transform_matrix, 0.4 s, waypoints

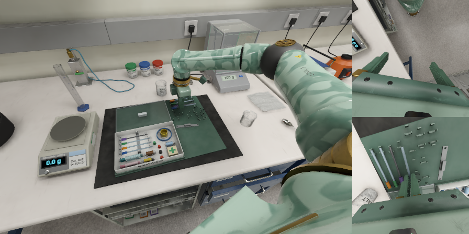R 556 -331 54, 0 -1 -100, -95 30 -1, 4. L 342 382 238, 0 -1 -100, -57 82 0, 110. Base. Camera 149 -43 508, 57 -37 -73, -54 -84 0
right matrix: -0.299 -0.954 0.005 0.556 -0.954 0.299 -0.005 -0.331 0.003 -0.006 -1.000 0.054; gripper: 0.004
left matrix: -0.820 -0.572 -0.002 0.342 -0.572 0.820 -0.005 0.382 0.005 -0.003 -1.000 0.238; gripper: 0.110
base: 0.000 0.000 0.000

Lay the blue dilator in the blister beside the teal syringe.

right matrix: -0.298 -0.955 0.002 0.514 -0.955 0.298 -0.005 -0.185 0.004 -0.003 -1.000 0.073; gripper: 0.000
left matrix: -0.820 -0.572 -0.002 0.342 -0.572 0.820 -0.005 0.382 0.005 -0.003 -1.000 0.237
